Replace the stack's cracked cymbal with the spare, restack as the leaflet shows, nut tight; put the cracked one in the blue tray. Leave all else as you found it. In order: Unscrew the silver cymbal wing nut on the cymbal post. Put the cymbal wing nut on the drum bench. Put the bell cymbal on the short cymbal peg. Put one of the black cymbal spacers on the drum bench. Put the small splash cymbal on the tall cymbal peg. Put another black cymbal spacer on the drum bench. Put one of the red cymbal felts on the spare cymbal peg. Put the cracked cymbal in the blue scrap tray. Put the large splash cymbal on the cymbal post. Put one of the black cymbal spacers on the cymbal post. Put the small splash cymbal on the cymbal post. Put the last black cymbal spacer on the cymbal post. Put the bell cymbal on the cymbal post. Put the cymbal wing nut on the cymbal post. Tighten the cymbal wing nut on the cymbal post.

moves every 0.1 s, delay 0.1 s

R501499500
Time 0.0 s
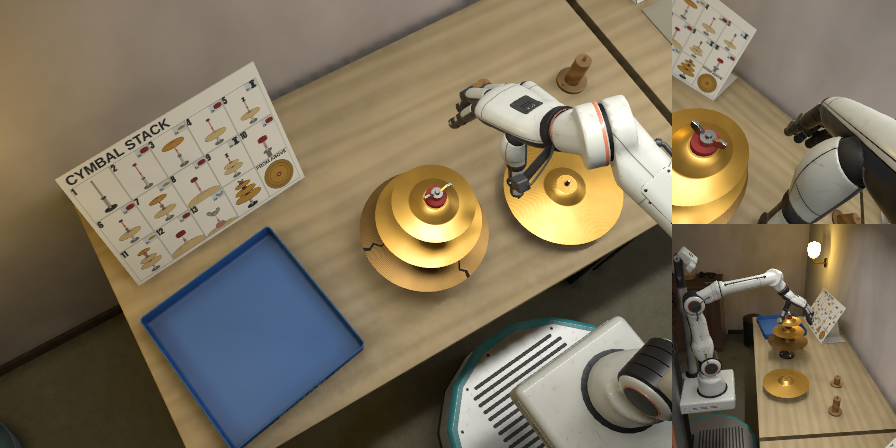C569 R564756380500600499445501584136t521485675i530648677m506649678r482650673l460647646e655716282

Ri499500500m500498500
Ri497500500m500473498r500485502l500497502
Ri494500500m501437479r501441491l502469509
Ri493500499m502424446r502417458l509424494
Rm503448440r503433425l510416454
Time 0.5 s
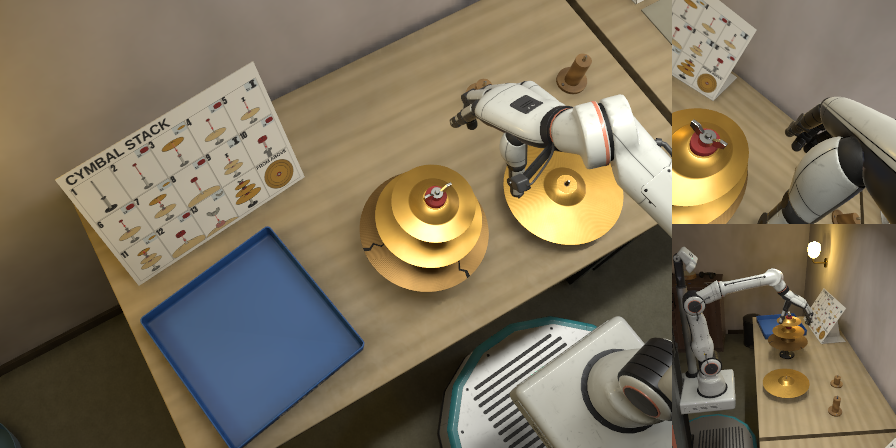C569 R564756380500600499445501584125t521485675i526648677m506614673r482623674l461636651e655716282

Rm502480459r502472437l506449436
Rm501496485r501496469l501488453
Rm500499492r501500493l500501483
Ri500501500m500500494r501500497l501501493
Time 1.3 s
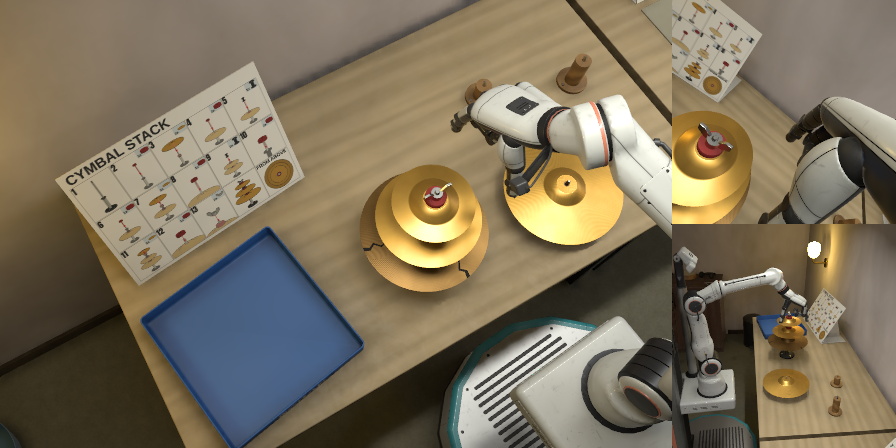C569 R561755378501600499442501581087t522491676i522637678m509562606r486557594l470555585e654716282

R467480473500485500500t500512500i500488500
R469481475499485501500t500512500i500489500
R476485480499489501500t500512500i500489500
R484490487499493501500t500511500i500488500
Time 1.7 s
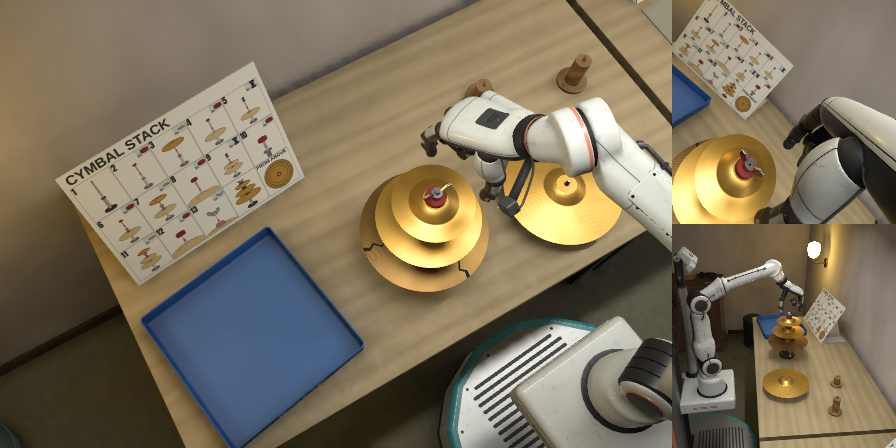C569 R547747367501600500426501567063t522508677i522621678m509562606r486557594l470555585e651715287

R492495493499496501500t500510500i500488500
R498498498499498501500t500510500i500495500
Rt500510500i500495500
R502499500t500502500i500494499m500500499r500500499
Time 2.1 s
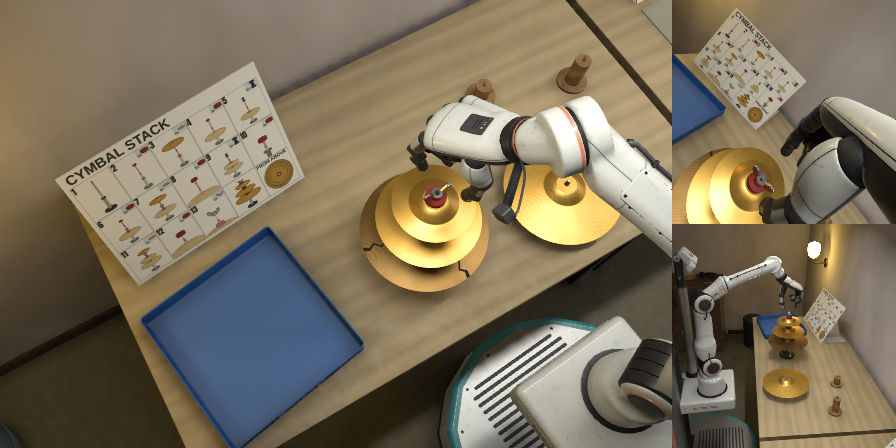C569 R542744364501600500421501561042t522521677i522608678m509562606r486557594l470555585e649715289

Rt501514498i502480497m500500496r500501496l500501497
Rt499502500i499499500m500500501r500500501l501500500
Rt500510499i500494499m500500499r500500499l501500499
Rt499496501i498509501m500500502r500500502l500499502
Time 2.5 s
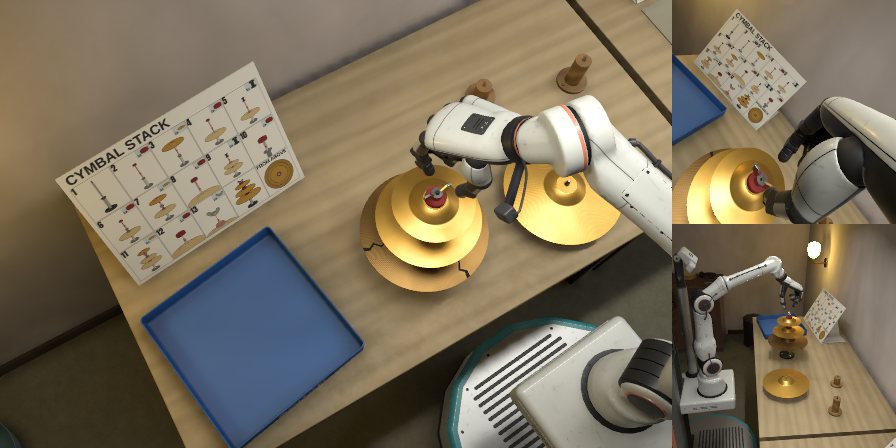C569 R542744364501600499421501561025t522533676i523595677m509562603r486557592l470556583e649715289

R502499500l500500501
Ri499507501
hold
hold
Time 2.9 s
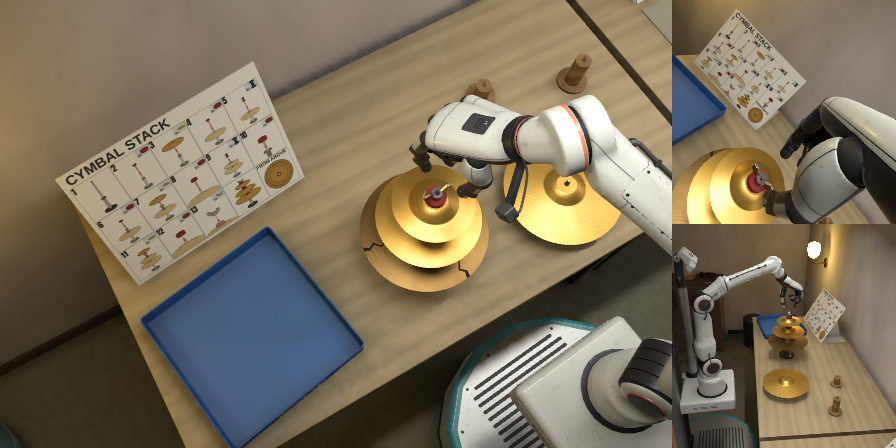C569 R543744364501600499421501561033t521529677i521604678m509562605r486557594l470556585e649715289

R509503493
R518506486
R524506481500500501500
R525508481
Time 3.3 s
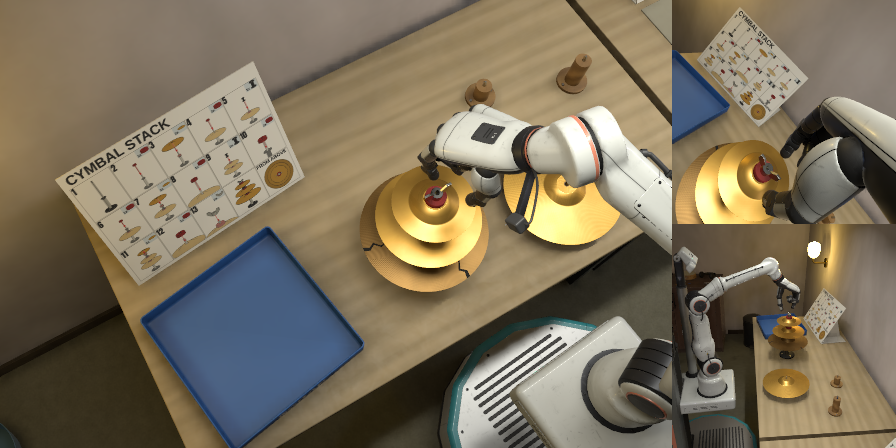C569 R547746359500600499421501561033t521529677i521605678m509562605r486557594l470556585e653715285

R520512485
R514517489
R507517494
R502514499
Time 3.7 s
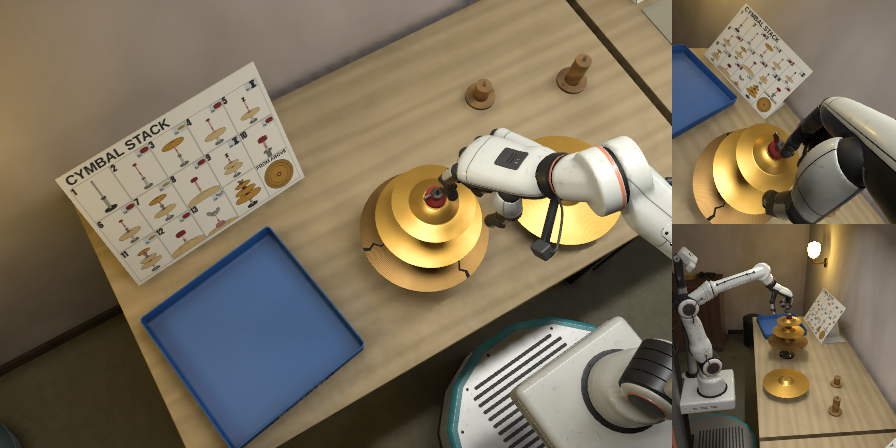C569 R555752353500600499421500562033t521529677i521605678m509562605r486557594l470556585e663717278

R502508507
R502503514
R499499518
R495499518
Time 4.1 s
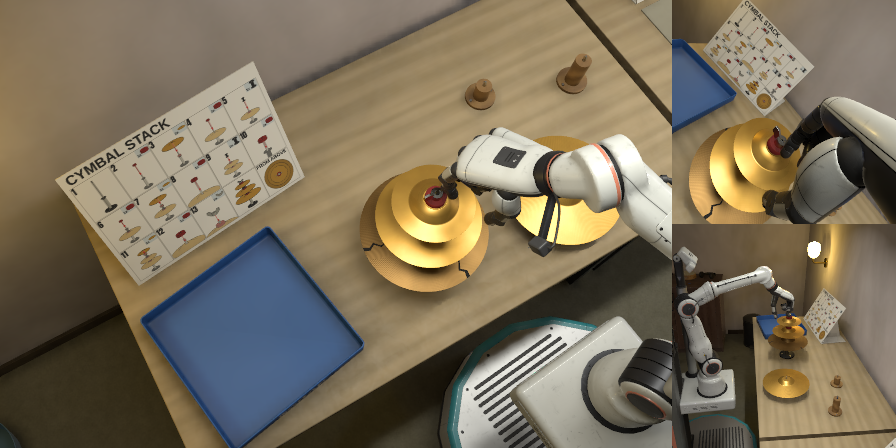C569 R555755357500600499421501561032t521529677i522604678m509562605r486557594l470556585e663717277

R487500518
R479500512i499504500
R475501500
R477500487i499504501
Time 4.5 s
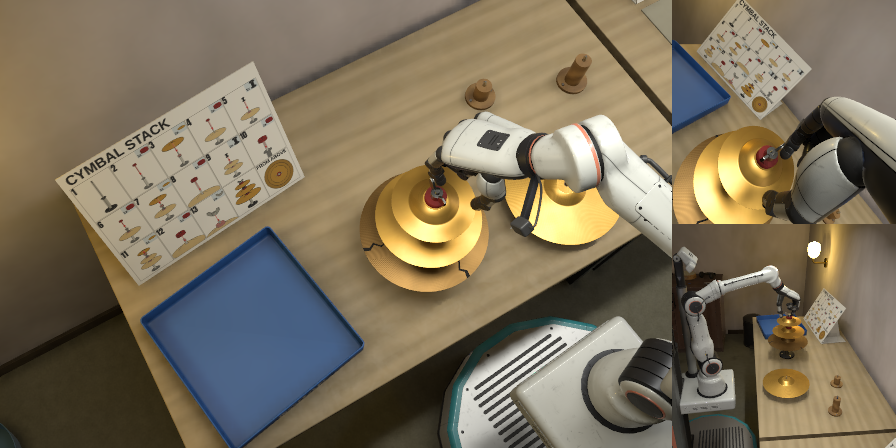C569 R549755363500600499421501561032t521529677i521603678m509562605r486557594l470556585e656716282

R487499477
R499499472i500501500
R514499476
R523499486i501497500
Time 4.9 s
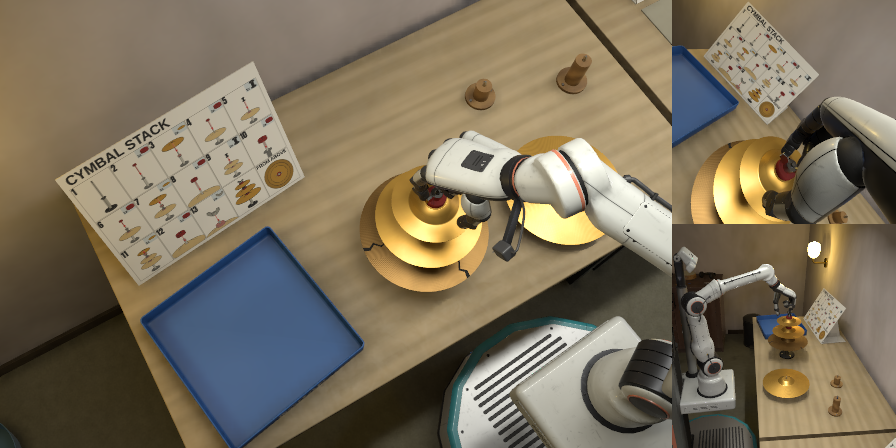C569 R544755353500600499421501562035t521529677i521609679m509562605r486557594l470556585e657716283

R527499500i501495500
R524499512i500494499
R514499522i500495499
R503499528i499497499
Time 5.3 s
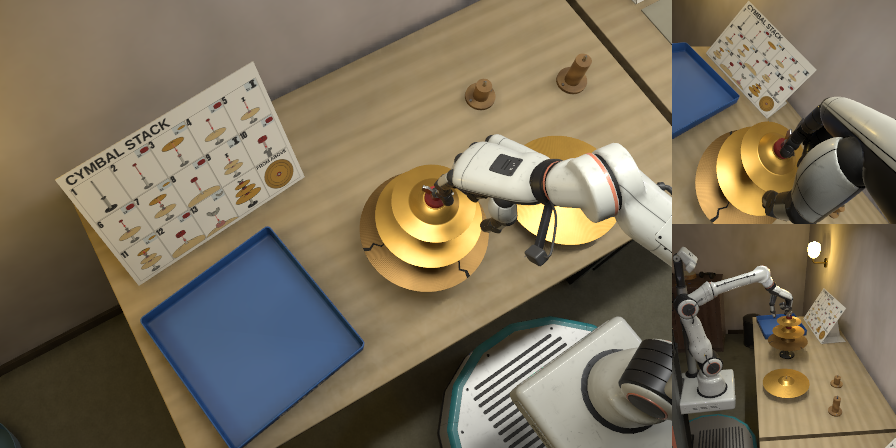C569 R554755354499600499421500561033t521528677i522604678m509562605r486557594l470556585e664718278

R489500525
R478500516
R474500501i499504501
R476501488
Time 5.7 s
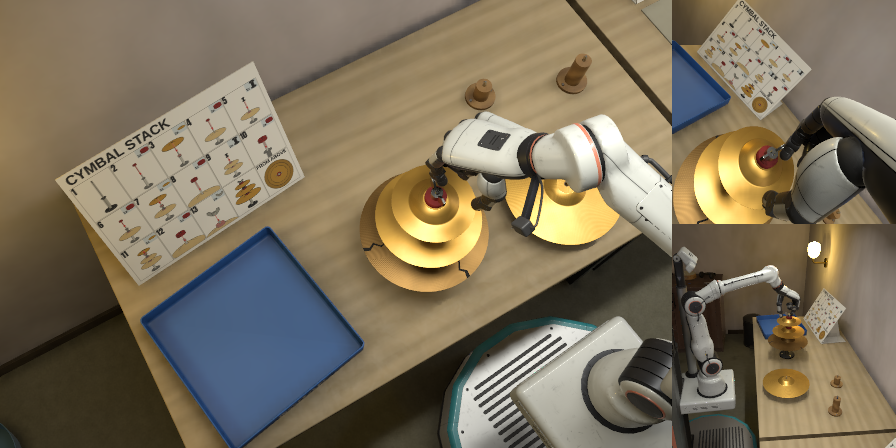C569 R549755363500600498421501561031t521528677i521601677m509562605r486557594l470556585e656716282

R487500478i500504501
R499499473
R513498476i501500500
R523499484
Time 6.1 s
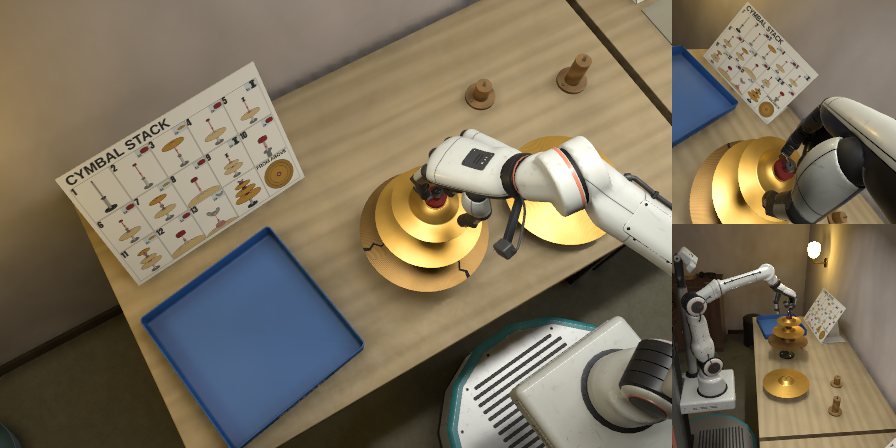C569 R544755354500600499421501562035t521529677i521608679m509562605r486557594l470556585e657716283

R526499498i500497500
R524499512i500495500
R515499523i500495499
R503499528
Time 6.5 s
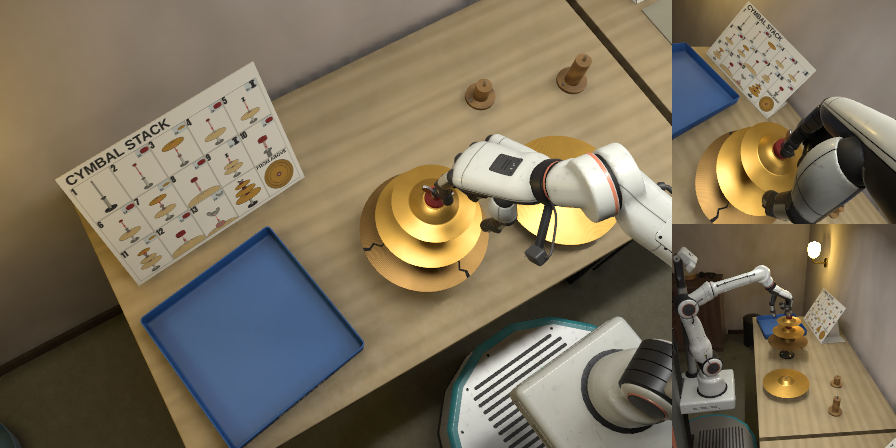C569 R554755354499600499421500561033t521528677i522604679m509562605r486557594l470556585e664718278

R488500525
R478501516i499502500
R475501502i498504501
R476500488i499505501
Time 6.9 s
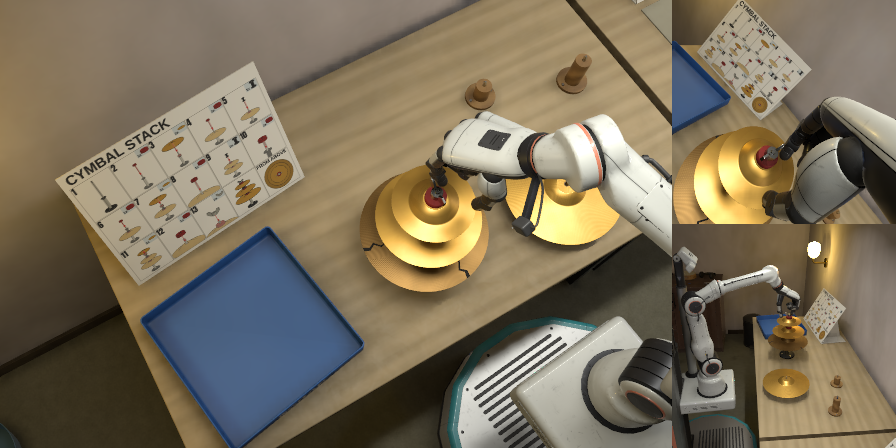C569 R549754363500600499421501561031t521529677i522601677m509562605r486557594l470556585e656716282

R486499477i499504501
R498499472i500502500
R513499476
R523499485
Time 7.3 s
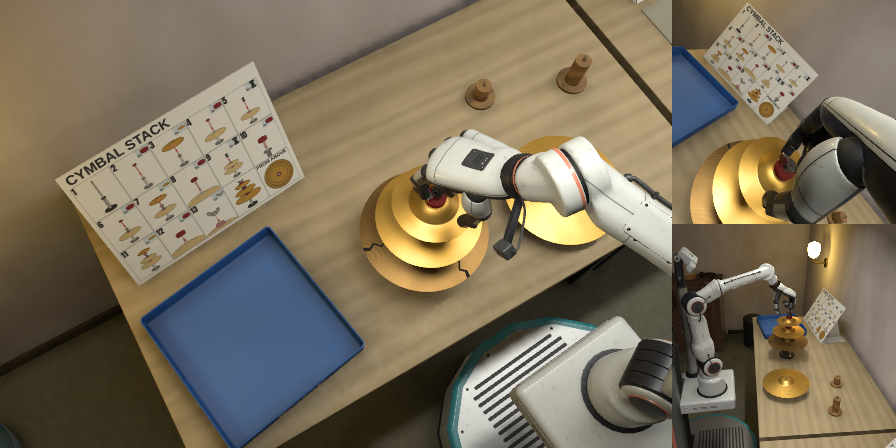C569 R544755353500600499421501562035t521529677i520608678m509562605r486557594l470556585e657716283

R527499499i501496500
R525499511
R514499522i500495499
R504499527
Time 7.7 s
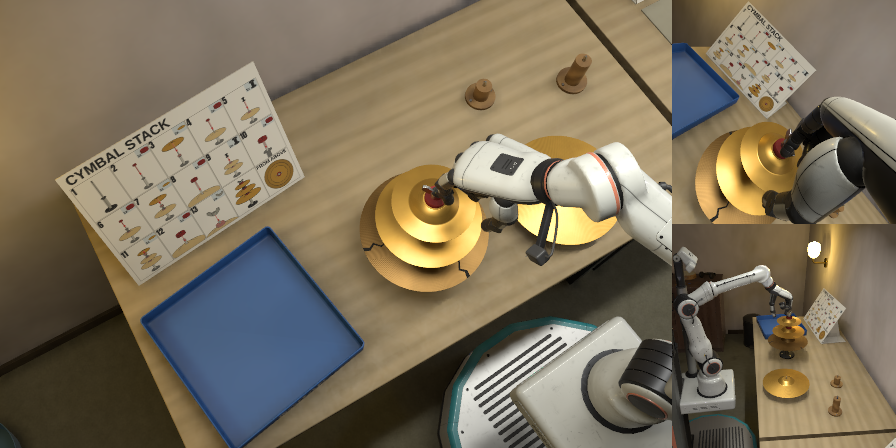C569 R554754354499600499421500561034t521528677i522605678m509562605r486557594l470556585e664718277

R500500520
hold
Ri499502501
Ri499503501
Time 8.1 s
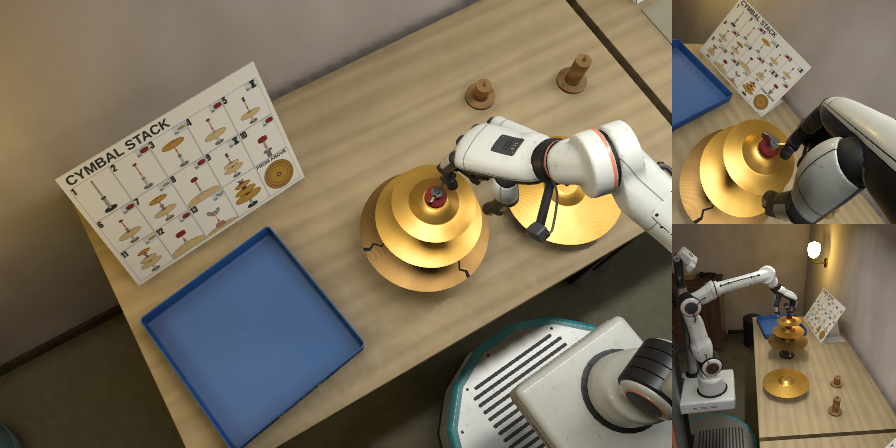C569 R555754360500600499421501561032t521529677i522602677m509562605r486557594l470556585e660717279

R498500501
R489500506i499503500
R479500509i499503500
R474500502i499504500
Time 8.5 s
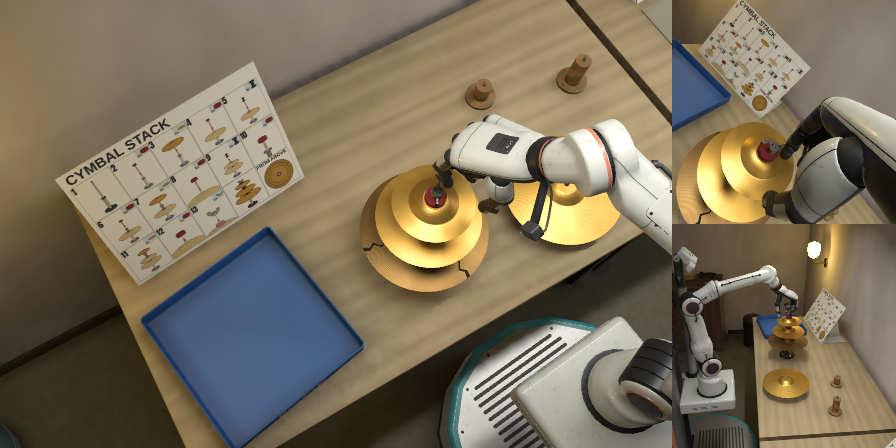C569 R552754362500600499421501561032t521529677i521602678m509562605r486557594l470556585e658716280

R476500489i500504500
R487499478i500503500
R499499473
R513499476i501499500
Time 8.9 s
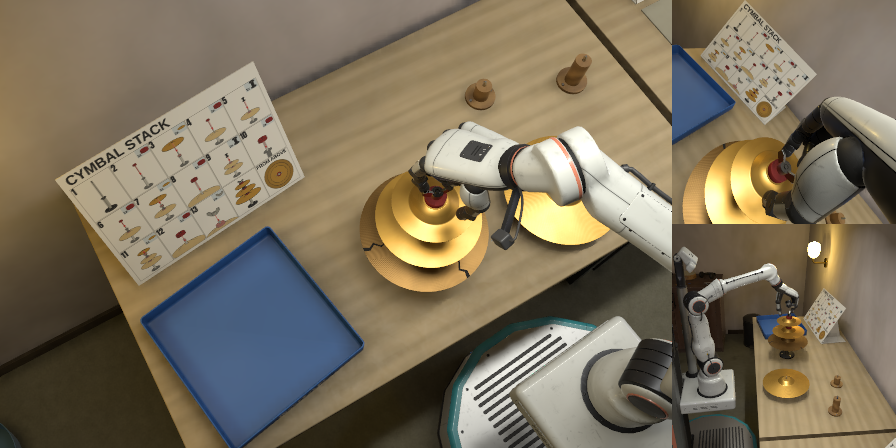C569 R543754357501600499421501562035t521529677i520608678m509562605r486557594l470556585e655716285

R523499484i501497500
R527499498i501496500
R525499511i500495500
R515499523i500495500
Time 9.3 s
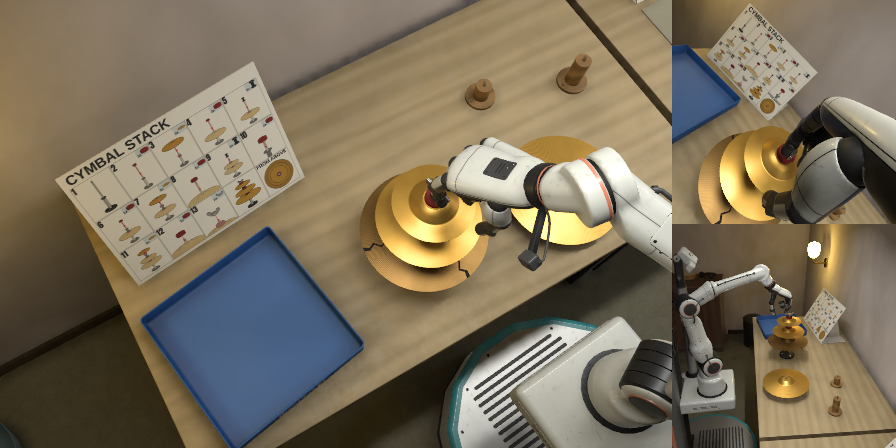C569 R552754352500600499421500561035t521529677i522607678m509562605r486557594l470556585e663717279

R503499528
R489500525i499499500
R479500516i499501500
R475500501
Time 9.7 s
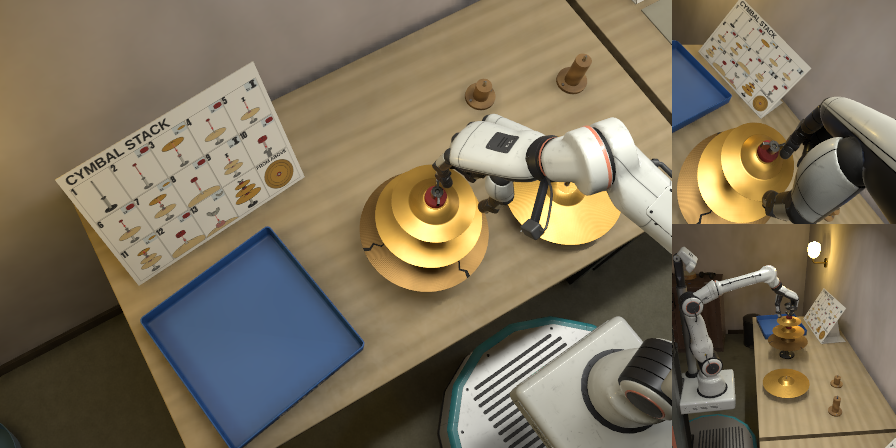C569 R551754362500600498421501561033t521529677i522603678m509562605r486557594l470556585e658716280

R476500489i500501500
R486499483i500501500
R496498483
R502499485
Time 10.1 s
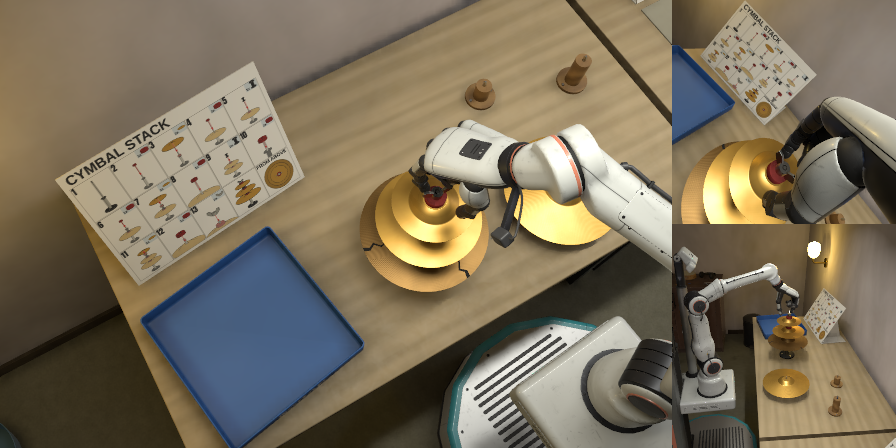C569 R543754358501600499421501561033t521529677i522604678m509562605r486557594l470556585e654716285

R504499489
R502501500
R499501510
R496502516
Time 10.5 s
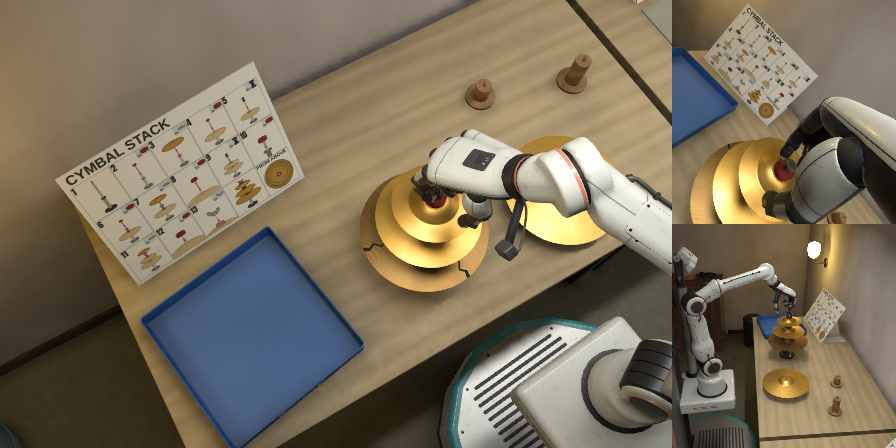C569 R544754355500600499421500561033t521529677i522605678m509562605r486557594l470556585e657716283

R496502516
R497502514
R498500510
R500500506
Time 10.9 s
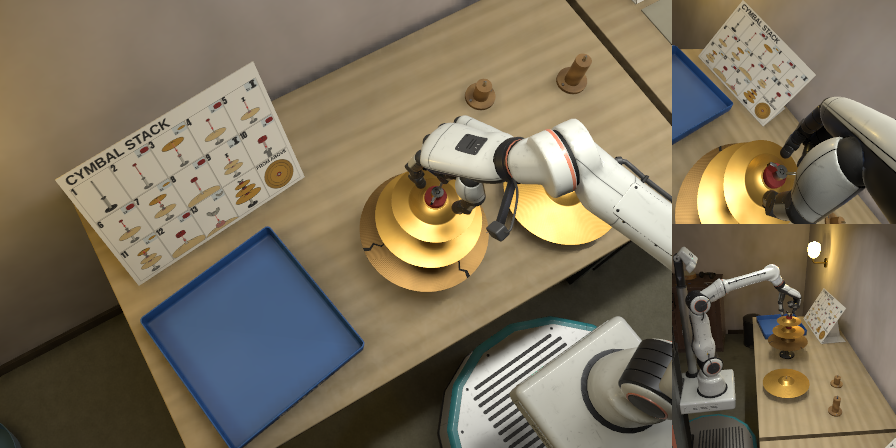C569 R542755362500600499421501561033t521529677i521605678m509562605r486557594l470556585e653715286

hold
hold
hold
Rt501506500i500495500
hold
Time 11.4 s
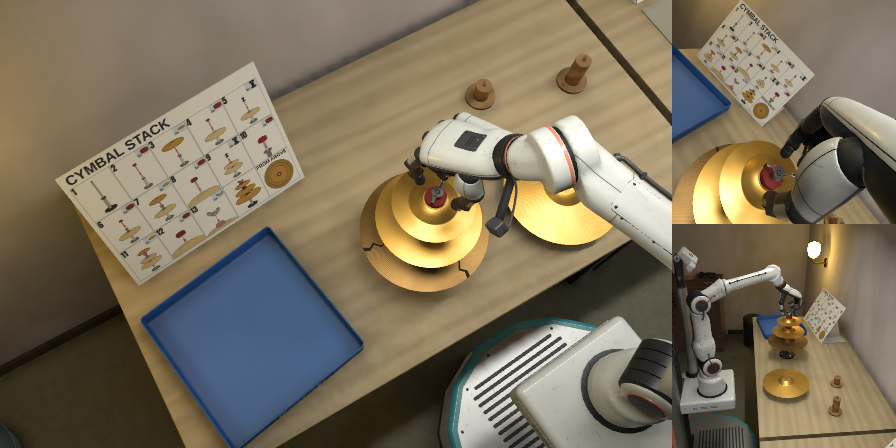C569 R542755363500600499421501561033t521529677i522605678m509562605r486557594l470556585e652715286

Rt500505500i500494500
Rt500504500i500494500
Rt500504500i500494500
Rt500504500i500494500
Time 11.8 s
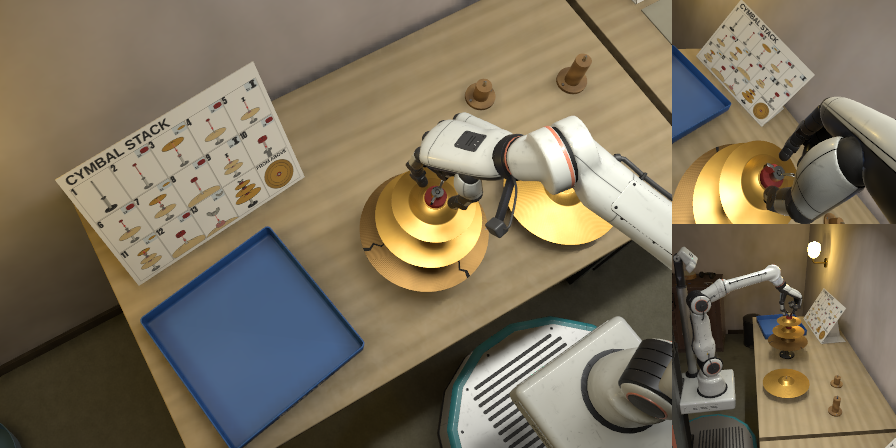C569 R542755362500600499421501561024t522535677i522598678m509562605r486557594l470556585e652715286

Rt500505500i500494500
Rt500505500i500494500
Rt500505500i500494500
Rt499505500i500493500
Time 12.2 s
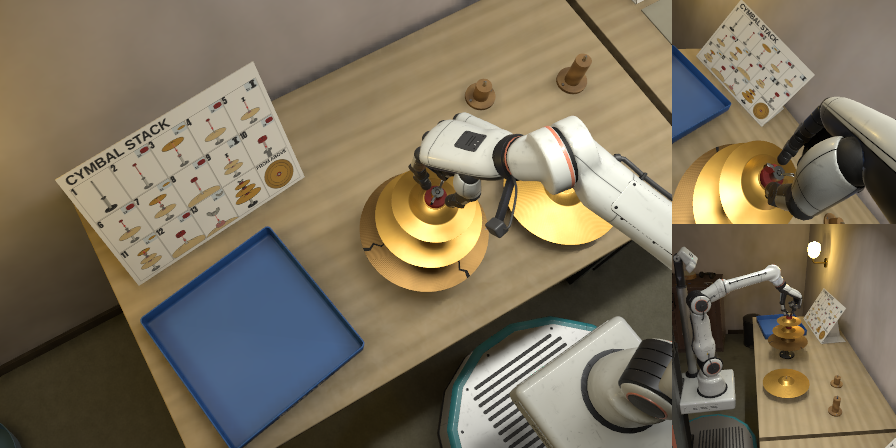C569 R542755362500600499421501561014t522541677i522591679m509562605r486557594l470556585e652715286

Rt499505500i500493500
Rt500505500i500498500
Rt500505500i500499499
Rt500502500
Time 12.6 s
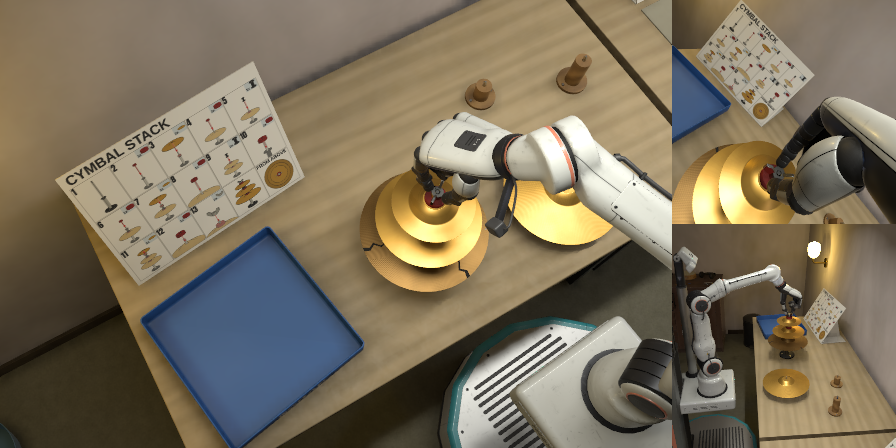C569 R541755363500600499421501561006t521547677i522586679m509562605r486557594l470556585e652715286

Rt500503499i501491498m500500499r500500499l500500499
Rt501506497i502487497m500500496r500500496l500500497
Rt501509497i502485496m500499495l501501496
Rt501510497m500500495r500500496l502501496
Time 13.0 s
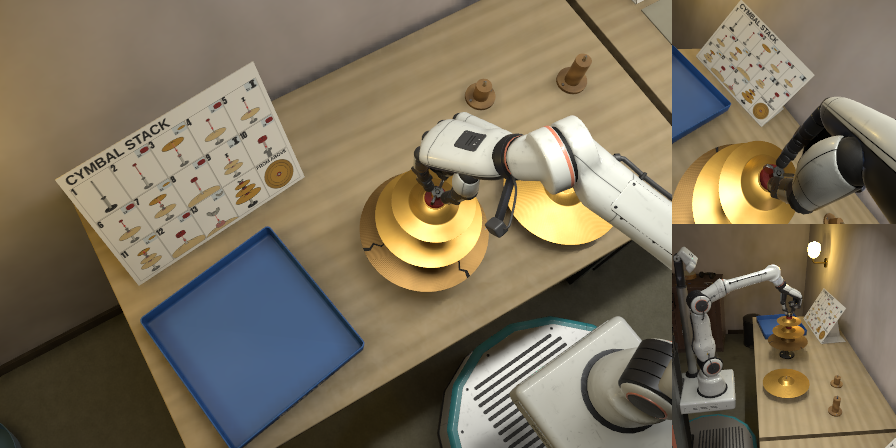C569 R541755363500600499421501561004t521548676i522585679m509562603r486557591l469556583e652715286

R501494499m500500495r500500496l501501496
R499486499500501500500m500500496r500500496
R486484499500504500500m500500496r500501496l500501497
R466492500500509500500t500501500i500498500m500500496r500501496l500501497
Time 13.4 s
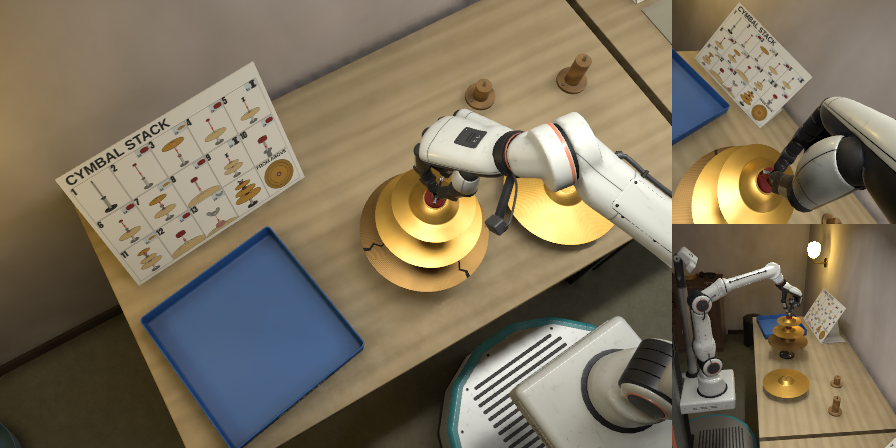C569 R540751363500600499422500563000t522556674i524574676m509562597r486557586l470557578e651715287

R451502501500512500500t500502499i500498499m500500496r500501496l500501497
R446509501500514500500t499498502i499503502m500500510r500499510l500498508
R451519502500514500500t499499502i499502502
R458531505500514501500
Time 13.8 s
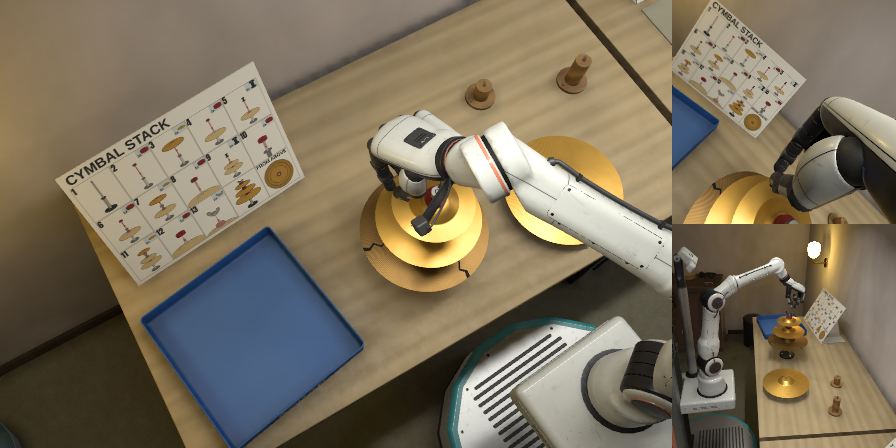C569 R520753363501600499435501576000t521554676i523576677m509561600r486557589l469556580e637716296

R468541507500514501500t500504500i500497500
R478540507501511501500t500505500l501500501
R490523504501505501500i500498500
Rt500502499i500497499r500500499
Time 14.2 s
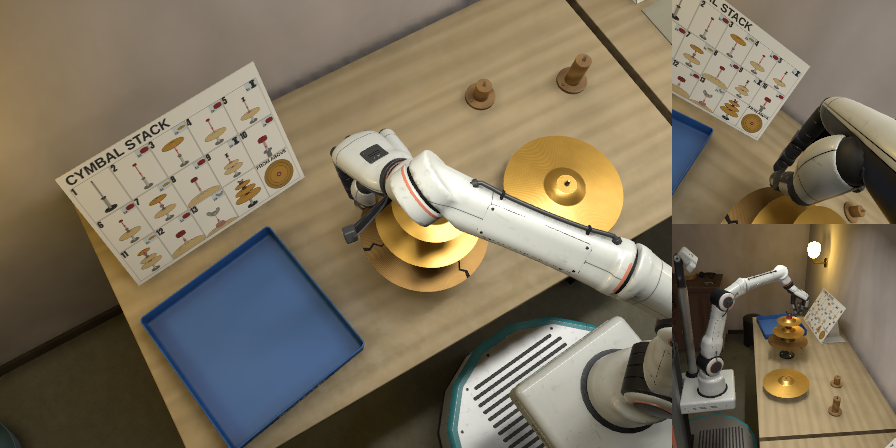C569 R507770366501600499449502586000t521557677i523575678m509562605r486557594l470556585e623719300

Rt501504499i501495499m500500497r500501496l500500497
Ri501495499m500500495r500500496l500500496
Rr500500496
R504494498500499500500t500501499i500499499
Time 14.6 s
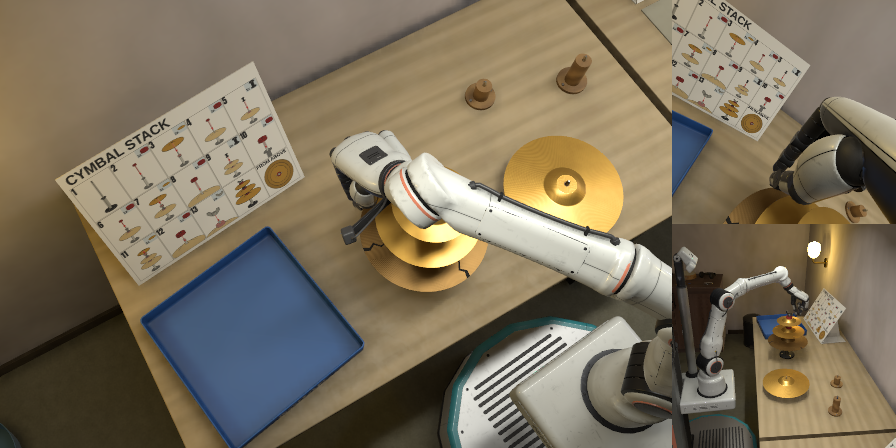C569 R507770366500600499450501586000t521557677i524574679m509562601r486557590l470556582e623719300

R510486496500497500500t500489500i499513501m500499502r500500501l501500501
R518476493500494500500t500477500i498525500m500500504r500500503l500500503
R524468491500491500500t500474500i498528500
R528463490500490501500m500500503r499500503l500500502
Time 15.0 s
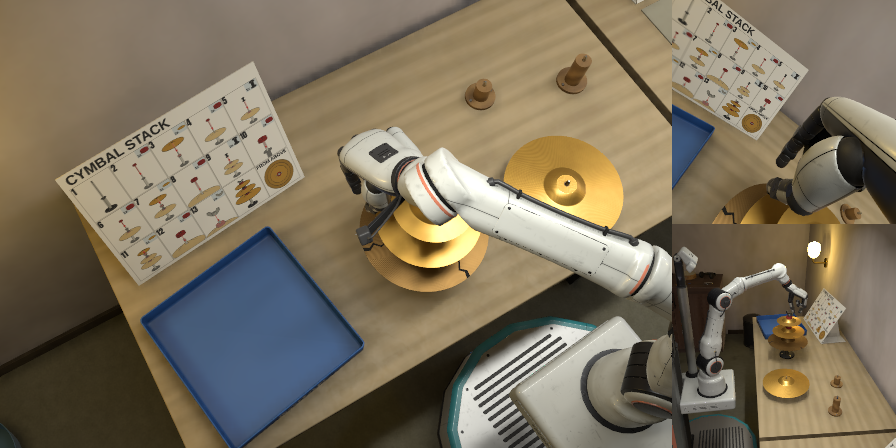C569 R512763364501600499444501583015t521540677i522592679m509562603r486557592l470556583e627718299

R531463491500489501500
R535467494500488500500
R540472498499487499500
R540481502499488500500
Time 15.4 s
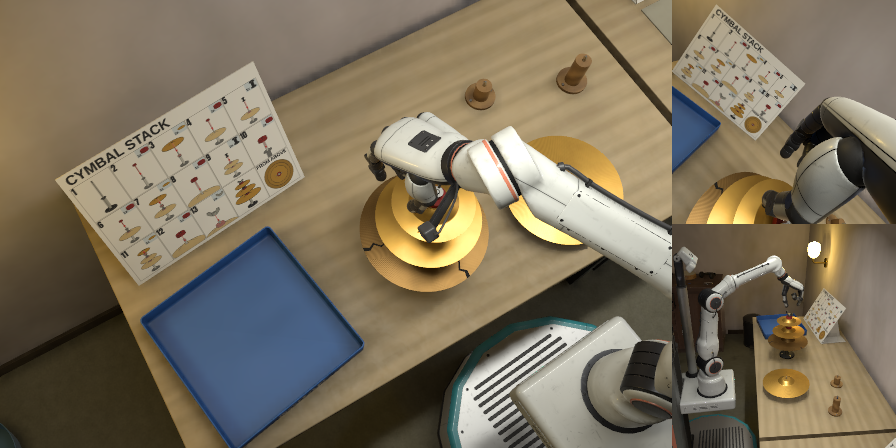C569 R526748360500600500430500572033t521528677i521605679m509562605r486557594l470556584e639715294

R536488505500490500500
R529493505500493499500
R520497505499495499500
R512499503
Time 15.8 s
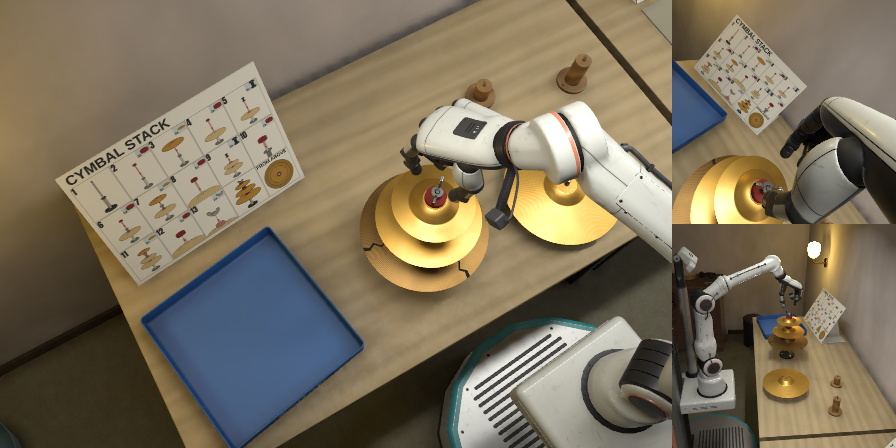C569 R540743362499600500421500561034t521528677i521605679m509562605r486557594l470556584e648715289

hold
R501499500500500500500
hold
hold
R502506492
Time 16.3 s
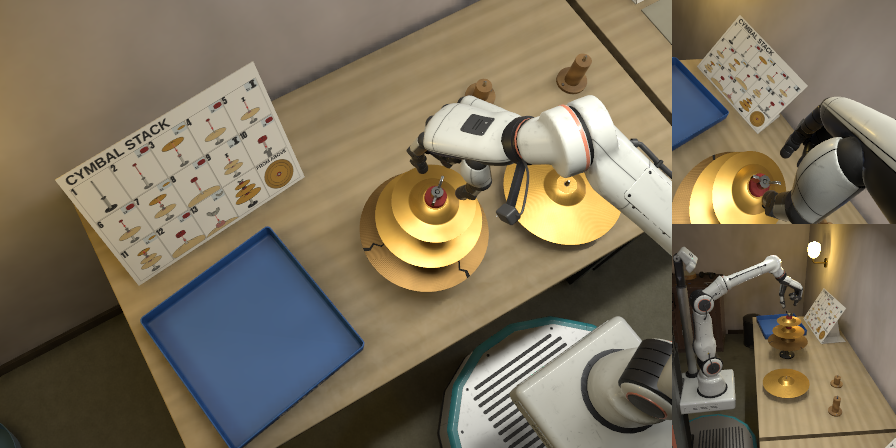C569 R541743362499600499420500560034t521528677i521605679m509562605r486557594l470556584e649715289

R503513484
R504518484
R503519489
R501518495
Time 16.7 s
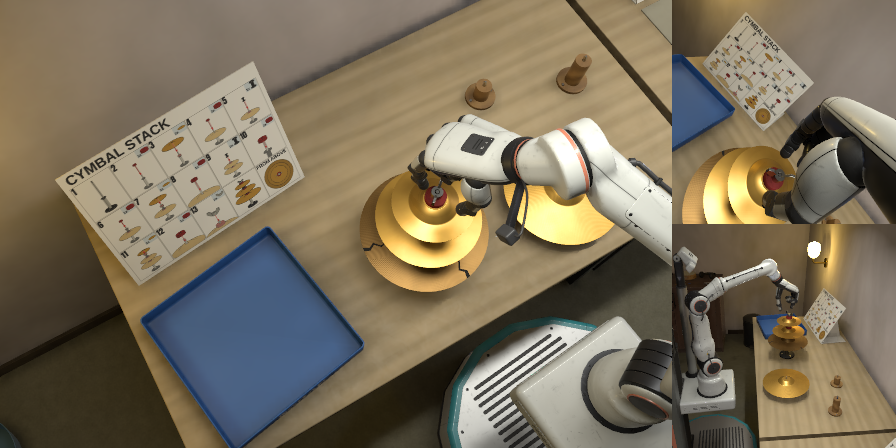C569 R542749357499600499420500560034t521528677i521605679m509562605r486557594l470556584e653715286

R501514498
R504508495
R508502489
R512499487
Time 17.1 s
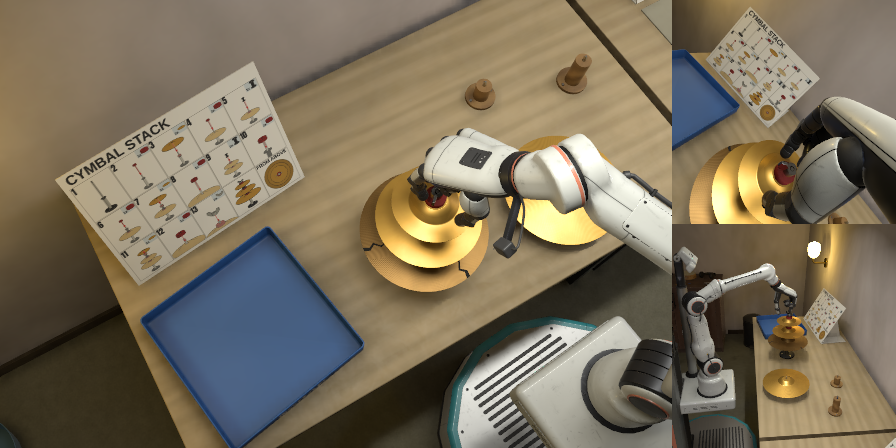C569 R543754354500600499420500560034t521528677i521605679m509562605r486557594l470556584e656716284

R516498490
R521499497
R524500504
R520500514
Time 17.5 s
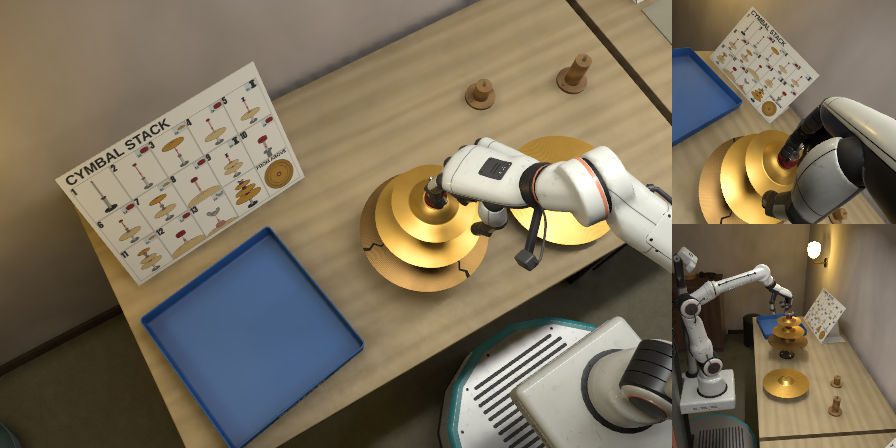C569 R550754351499600500420499560034t521528677i521605679m509562605r486557594l470556584e662717280

R512499523
R500499526
R489500523500500499500
R479500513
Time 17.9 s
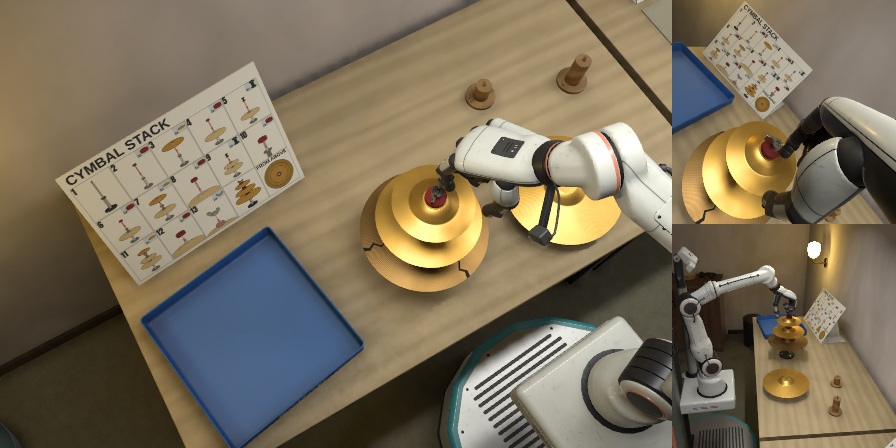C569 R553754360499600499420500560034t521528677i521605678m509562605r486557594l470556584e660717279

R475500503
R478499492
R485499485
R495499484
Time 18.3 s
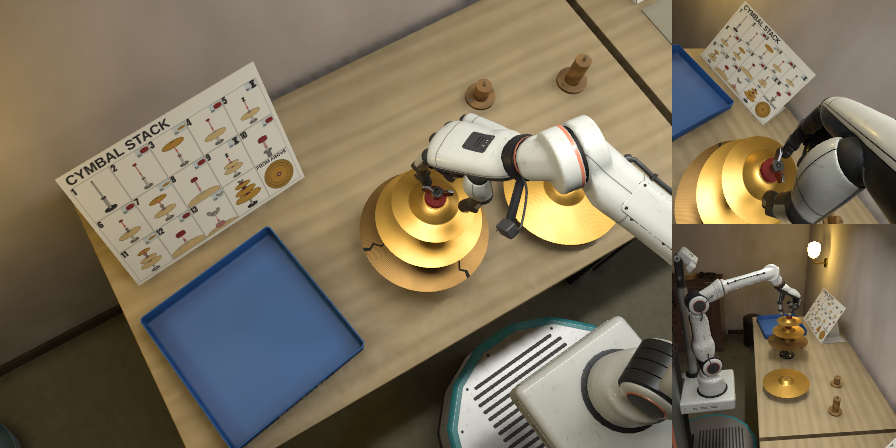C569 R544754361501600499420501560034t521528677i521605678m509562605r486557594l470556584e654715285

R501500486
R504499488
R504499491
R501500500
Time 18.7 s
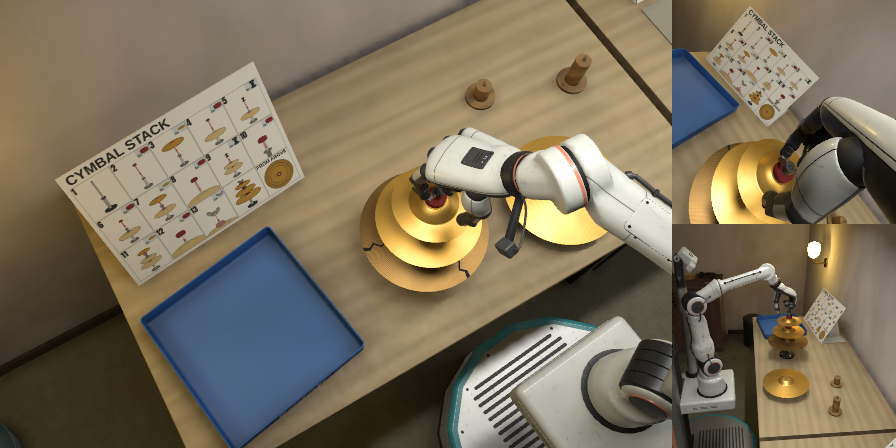C569 R543754355500600500420500560034t521528677i521605678m509562605r486557594l470556584e657716284

R498501510
R496502516
R496502516
R497502514
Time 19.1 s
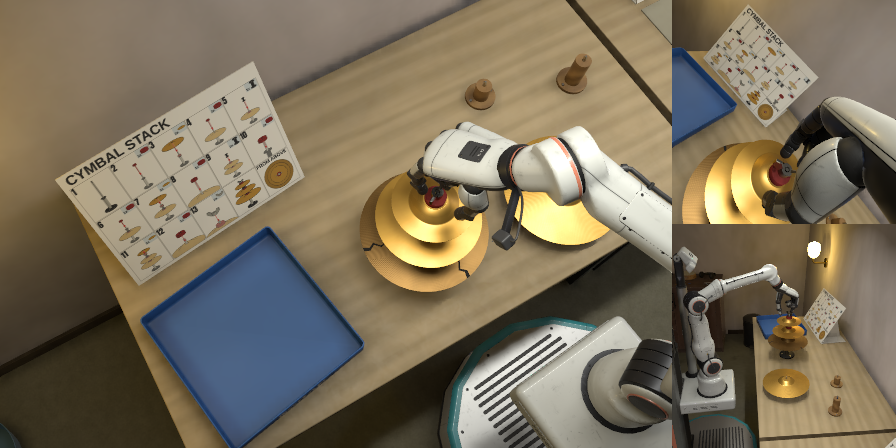C569 R542755359500600499420501560034t521528677i521605678m509562605r486557594l470556584e655716285

R498501511
hold
R501499501
hold
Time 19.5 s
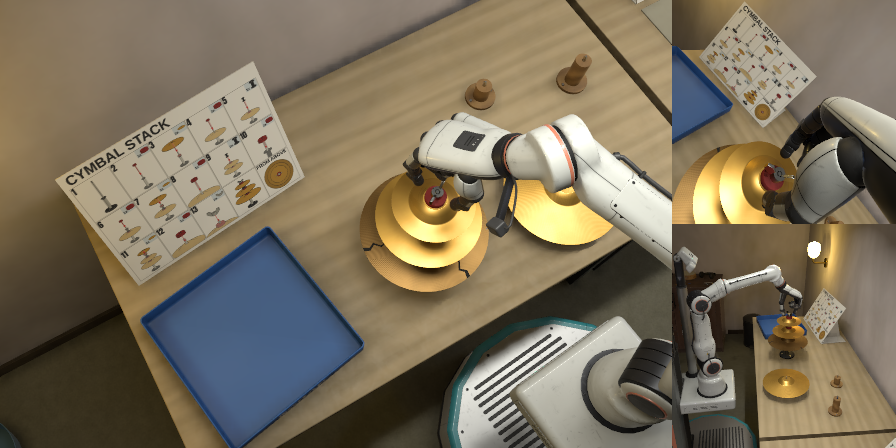C569 R541755362500600499420501560034t521528677i521605678m509562605r486557594l470556584e652715287

hold
R501500500t500503500i500495500
R501501500t500506500i500493500
Ri500493499
Rt500504500i500493499
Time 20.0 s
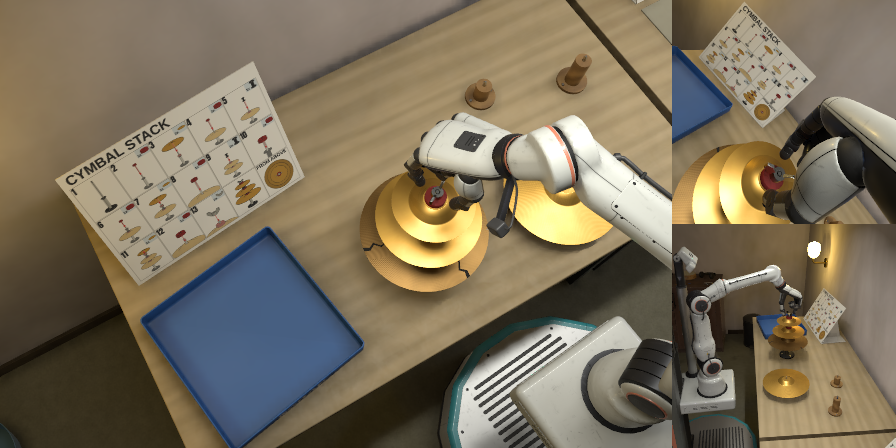C569 R541756363500600499420500560029t521531677i522601679m509562605r486557594l470556584e652715286

Rt500504500i500494500
Rt500504500
Rt500504500i500496500
Rt500504500i500494500
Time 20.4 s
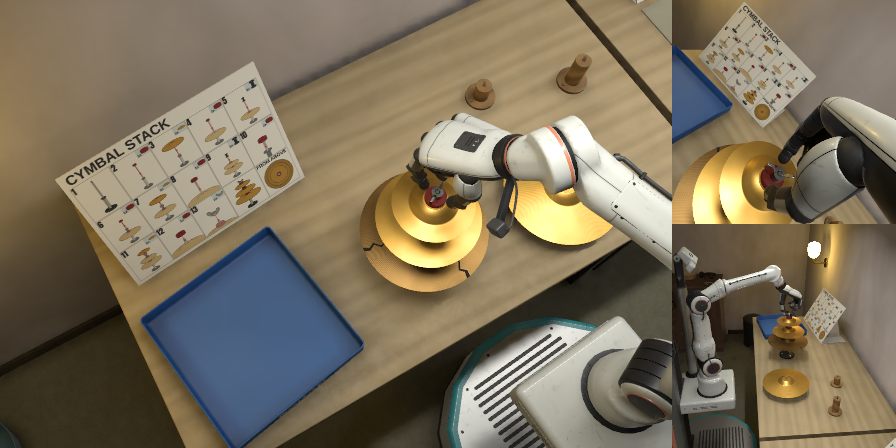C569 R541756363500600499420500560020t521537677i522594678m509562605r486557594l470556584e652715286

Rt500504500
Rt500505500i500494500
Rt500505500i501494500
Rt500504500i501494500
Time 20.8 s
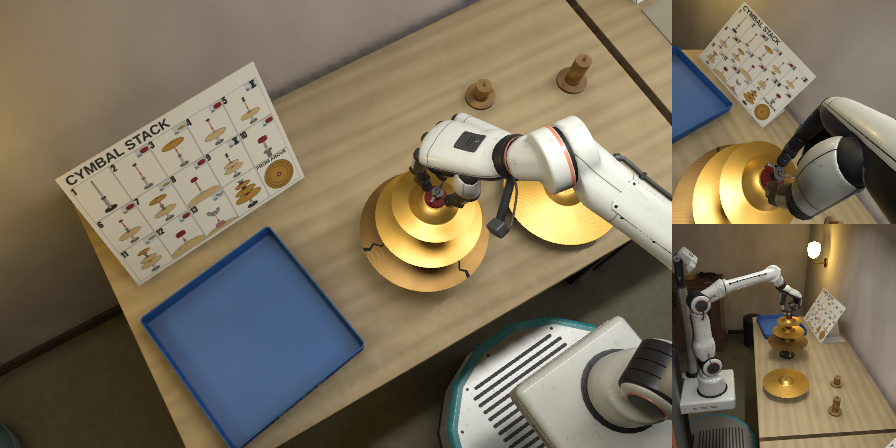C569 R541756362500600499420500560012t522542677i522587678m509562605r486557594l470556584e652715286

Rt500505500i500499500
Rt500505500
Rt499500500i500497499
Rt500503499i501491498m500500499r500500499
